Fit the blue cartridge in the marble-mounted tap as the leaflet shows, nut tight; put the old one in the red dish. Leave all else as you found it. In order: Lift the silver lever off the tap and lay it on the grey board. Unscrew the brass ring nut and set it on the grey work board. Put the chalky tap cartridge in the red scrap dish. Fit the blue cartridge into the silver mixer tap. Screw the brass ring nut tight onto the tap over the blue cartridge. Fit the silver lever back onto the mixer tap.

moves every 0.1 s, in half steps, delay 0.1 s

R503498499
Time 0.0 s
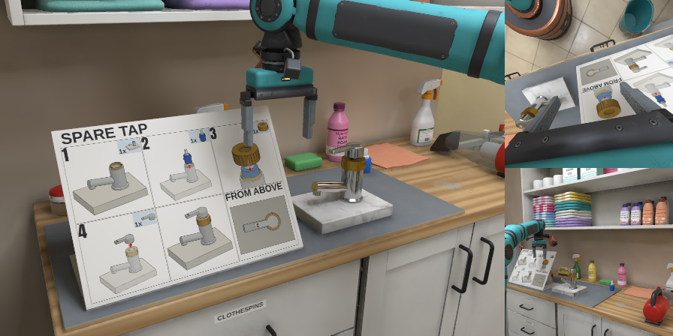C520 R513562453500600500408500460110

R512496507500508500500
R526496520500522500500
R549494543500542500500
R570494562500562500500
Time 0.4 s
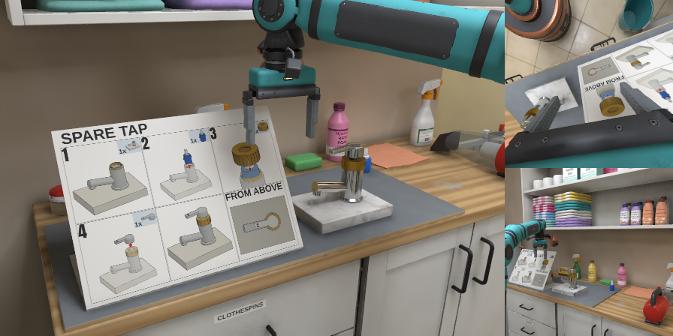C520 R516561456500600500405500470110

R585494577500576500500
R594494586500584500500
R598494590502588500500
R599492591502590500500
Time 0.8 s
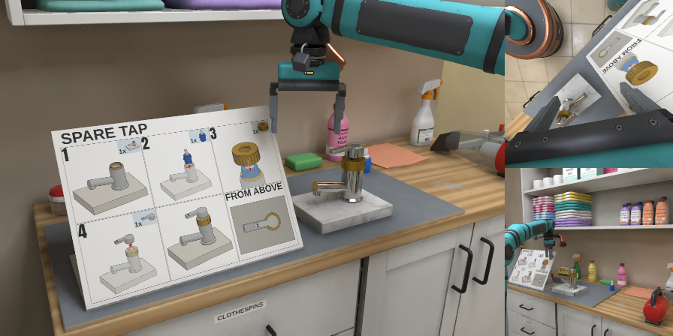C520 R531561470500600499401500517110

R600492591502590500500
R600492593500590500500
R599494591499588498500
R595494587501584497500
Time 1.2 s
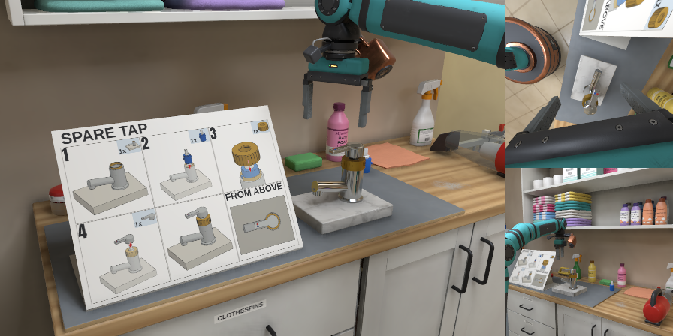C520 R547560486499600499424500565110

R582496575500572497500
R565496559501558499500
R542496537501538498500
R522496518
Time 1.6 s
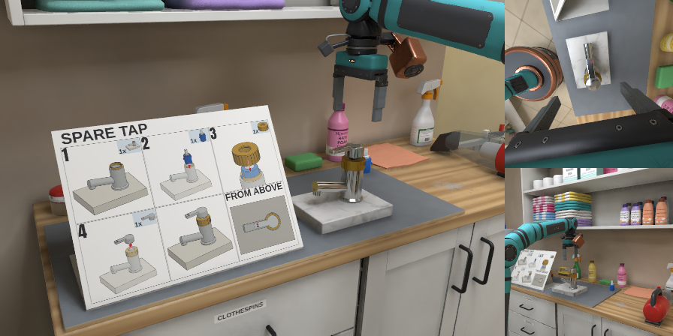C520 R559560497499600500453500588110

hold
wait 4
R504496497
hold
hold
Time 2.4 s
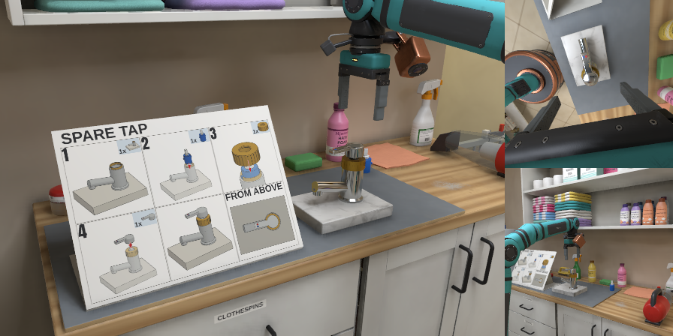C520 R560559498500600500455500589110

R502496496
hold
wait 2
E510503
E534510
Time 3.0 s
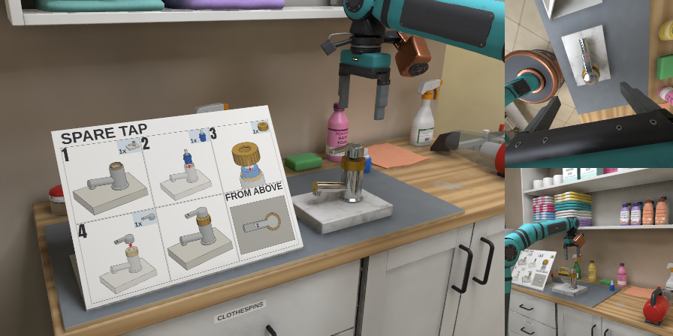C520 R560559497500600500455500589110

E569520
E603529
E626536
E633538
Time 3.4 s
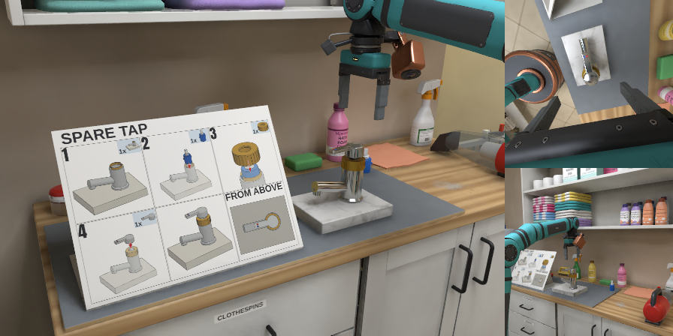C520 R560559497500600500455500589110

E622535
E594527
E557516
hold
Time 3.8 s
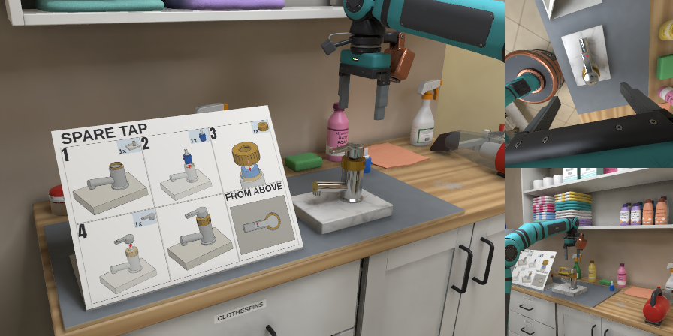C520 R560559497500600500455500589110

hold
hold
hold
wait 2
R500518500500500500460
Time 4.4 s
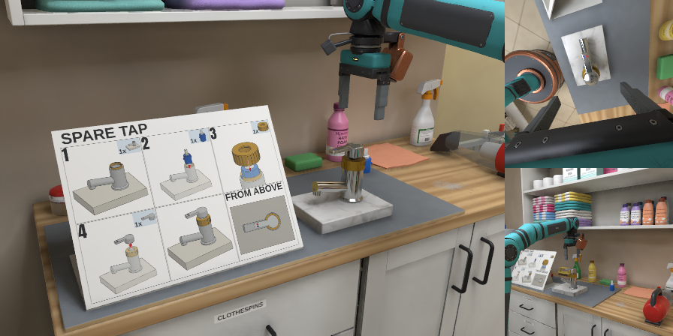C520 R560559497500600500455500589110

R499542502500498500460
R498568504500498500466
R497580505
R496584503501498503500
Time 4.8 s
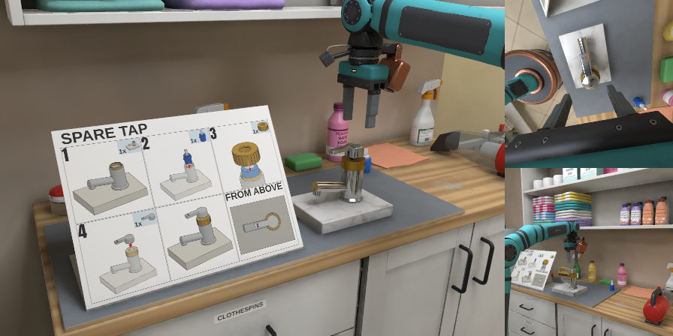C520 R559569498500600500454500589066

R496582503
R500566500
R500548500500500500500
R501526498
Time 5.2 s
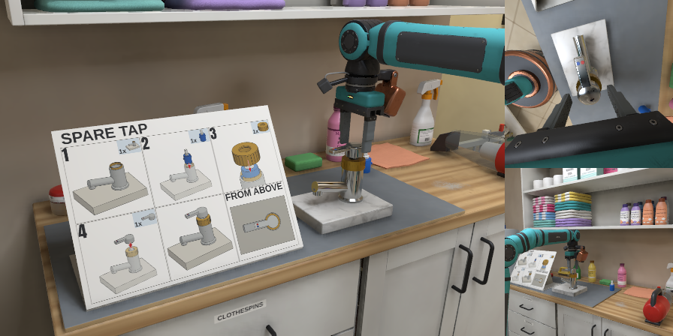C520 R559581499499600500453500588066

hold
hold
R503498499
hold
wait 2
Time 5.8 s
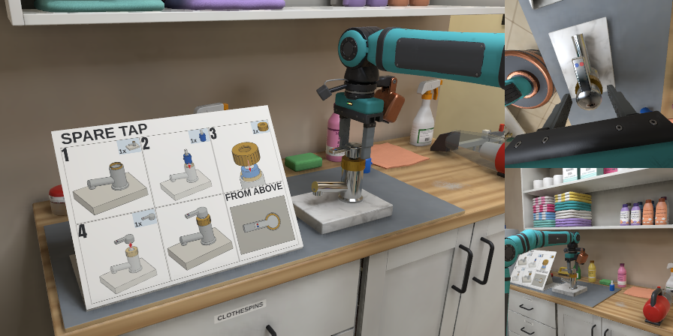C520 R559583499500600500453500589066

R501498498500500500460
R501498498500500500460
R501498498500500500460
R501498498500500500460
R501498498500500500490
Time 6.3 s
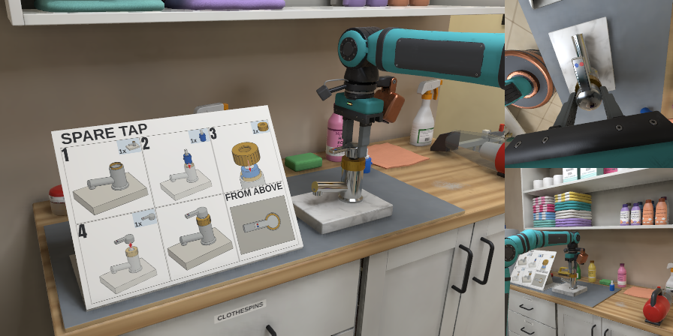C520 R559583499500600500453500589041

R501498498500500500490
R501490498500500500490
R501480498
R503466499
R503456499
R503460499
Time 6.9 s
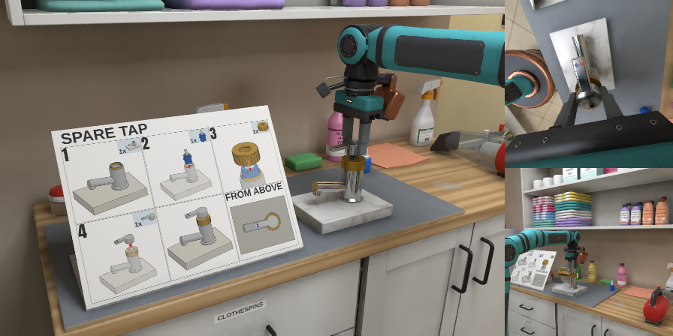C520 R559580499500600500453500589041

R501474498
hold
hold
hold
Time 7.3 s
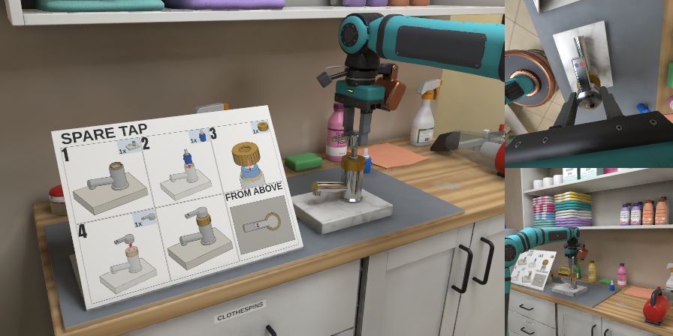C520 R559576499500600500453500589041

R520494506500502500500
R538494513500504500500
R568500525500510500500
R589514532502512501500
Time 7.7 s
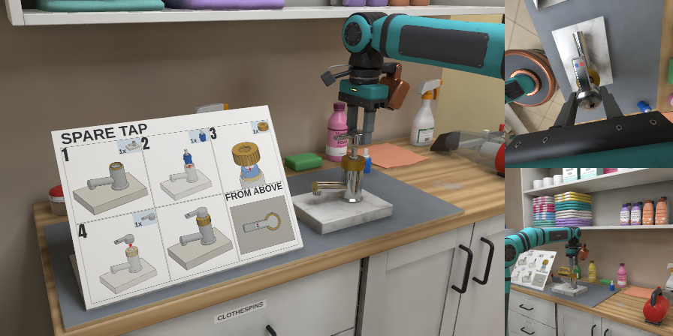C520 R563576501500600500455500589041

R602534537502514501500
R602552537501514498500
R595570532501514498500
R587584526501514498500
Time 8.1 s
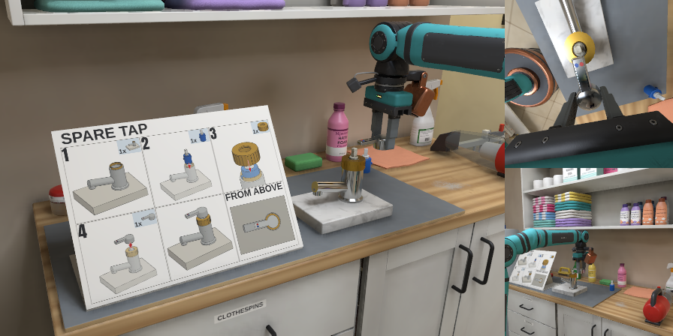C520 R580584507500600500463500593041

R581594519501512498500
R575600515501510498500
R569604514501510498500
R561600512502508501500
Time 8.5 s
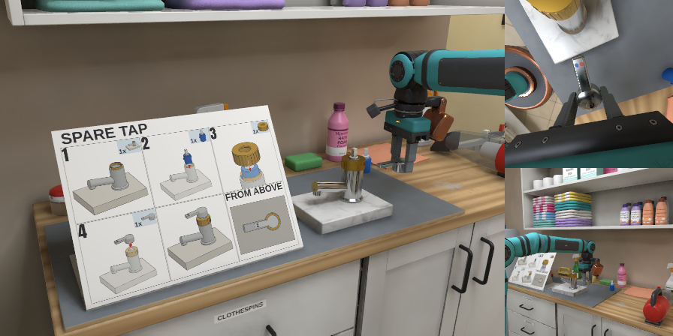C520 R593601511500600500469500595041

R546586508502506501500
R530570503502504501500
R515552500
R507536498
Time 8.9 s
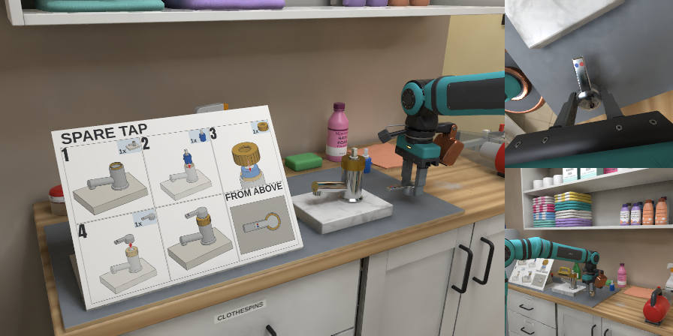C520 R600615512499600500472500596041

R502520499
hold
hold
R499500498498500499519
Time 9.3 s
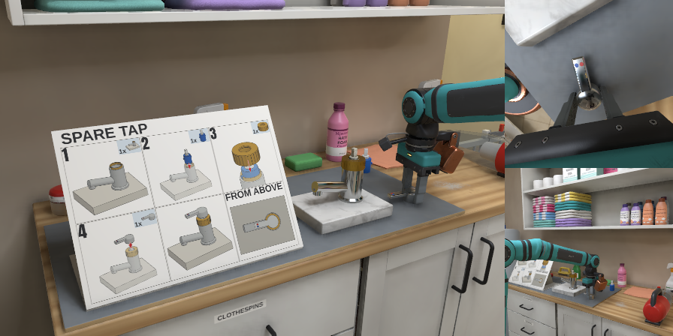C520 R600617512499600500472499596041

hold
hold
R501498498
R501494498502500499514
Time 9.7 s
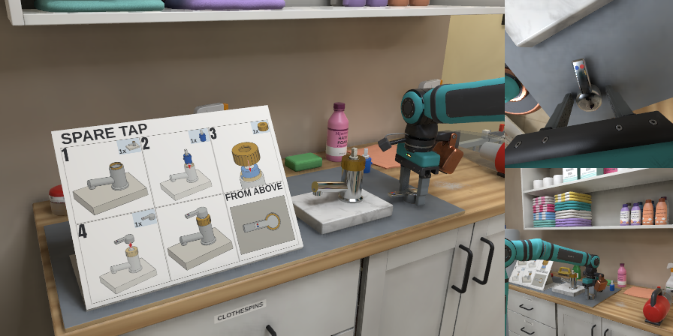C520 R600617512499600500472500596060

R501478498
R499458498500502500500
R489438495500510500500
R474426488500520500500
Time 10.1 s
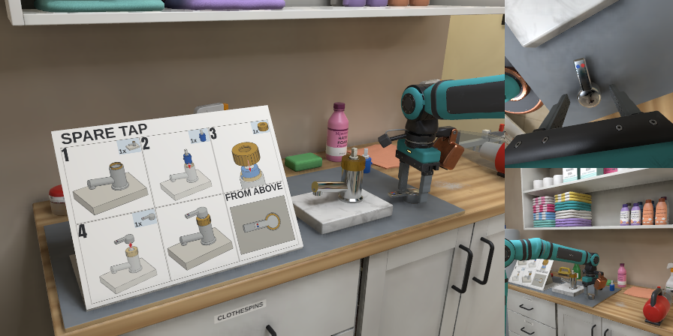C520 R599612512500600500474500597074

R448416478500536500500
R428410467500550500500
R413408462500560500500
R407408461500564500500
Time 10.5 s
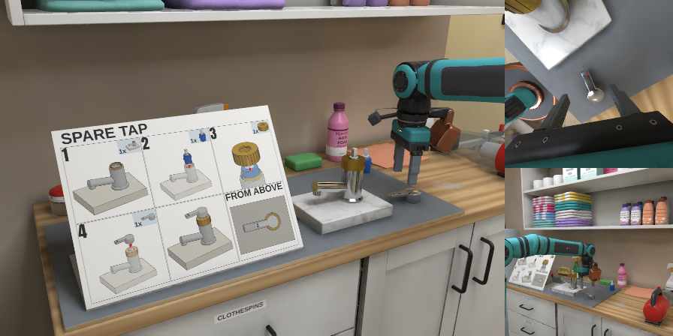C520 R589598507500600500499500600074

R404412463500566502500
R400416465498568502500
R398426468498570502500
R398436472499568502500
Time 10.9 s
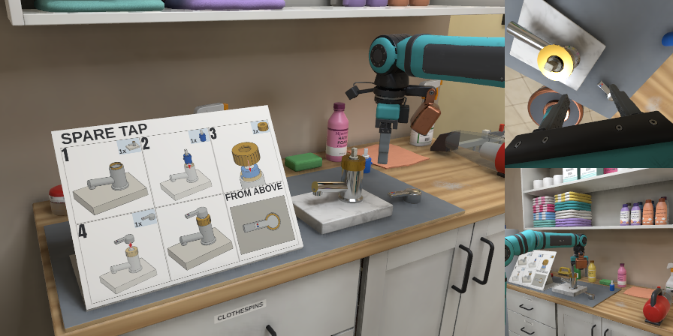C520 R572584502500600500538500592074

R413454478498558501500
R432468484498544501500
R460482490498526501500
hold
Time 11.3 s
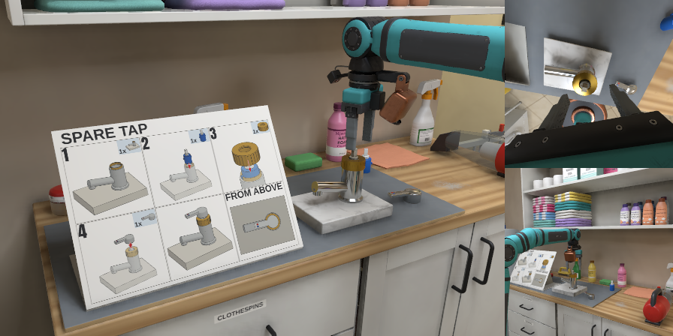C520 R559577499500600500563500577074

hold
hold
R503516500
R503536500
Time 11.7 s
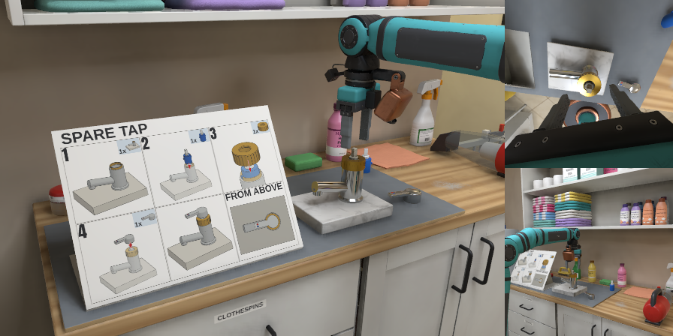C520 R559577499500600500564500576074

R503554500
R502560499
R502554499
R502542499
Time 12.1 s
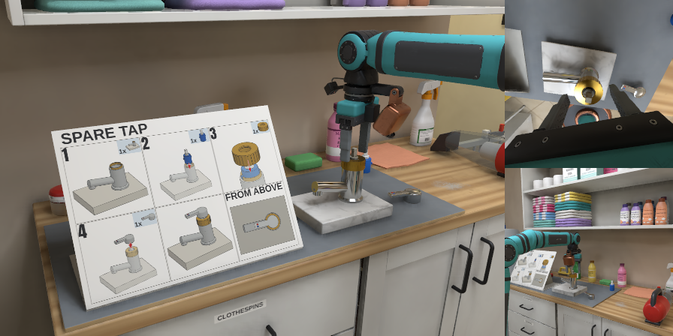C520 R559587499500600499564500577074

R502524499
hold
hold
hold
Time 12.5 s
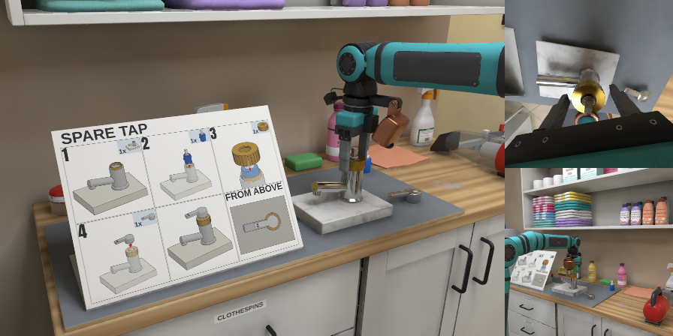C520 R559591499500600500564500577074

R502496499500500500460
R502498499500500500460
R502498499500500500460
R502498499503500500460
R502498499503494500490
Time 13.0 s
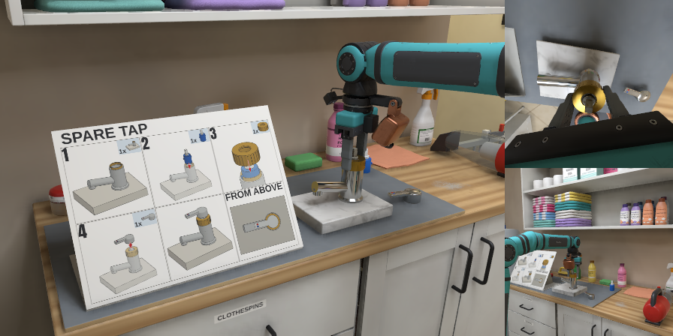C520 R559591499500600500564500577052

R502498499502464499490
R502496499502426499490
R502496499502392499500
R502496499502372499500
